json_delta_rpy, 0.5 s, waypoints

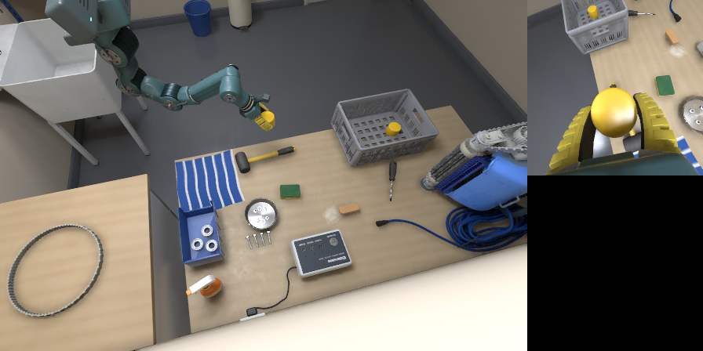R 206 471 309, 4 58 -82, 100 -7 0, 61. Base. Camera 890 290 1169, -45 11 -89, 24 97 0

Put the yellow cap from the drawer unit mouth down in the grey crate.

{"arm": {"position": {"x": -0.1, "y": 0.9, "z": 0.4}, "grip": 0.61}, "base": {"forward": 0.0, "left": 110.3, "turn_left": 0.0}}
